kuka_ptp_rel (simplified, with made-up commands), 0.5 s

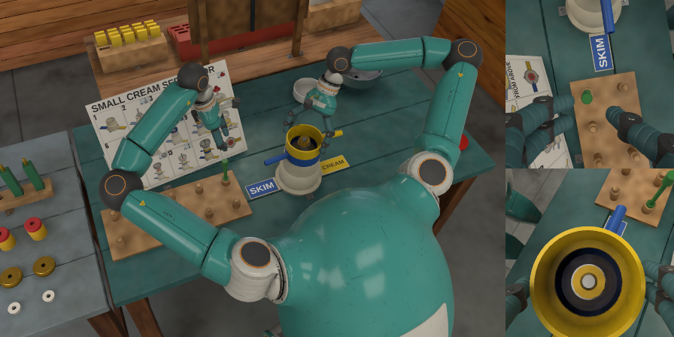R joints 137 84 -100 120 134 -64 33, 397 -126 174, -16 45 -88, 94 34 0, 102, tips 0 -62 145, 12 56 147, -12 56 147. L joints 111 60 -55 99 -69 97 -131, 477 93 208, -9 -24 -97, -94 35 0, 30, tips 0 24 146, 12 -23 146, -12 -23 147. Torso joints 393. Base. Camera -264 448 1174, 51 -31 -80, -50 -87 2

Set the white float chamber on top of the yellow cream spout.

R: PTP_REL {A1 3.91, A2 -1.31, A3 0.16, A4 -10.71, A5 1.07, A6 -10.85, A7 -4.44}
R: GRIP(119.0)
R: SET_thumb({thumb_x 0.0, thumb_y -5.0, thumb_z 0.0})
R: SET_index({index_x 0.0, index_y 8.3, index_z 0.1})
R: SET_middle({middle_x 0.0, middle_y 9.3, middle_z 0.1})
L: PTP_REL {A1 0.16, A2 -0.02, A3 0.04, A4 -0.07, A5 0.04, A6 0.11, A7 0.03}
L: GRIP(29.9)
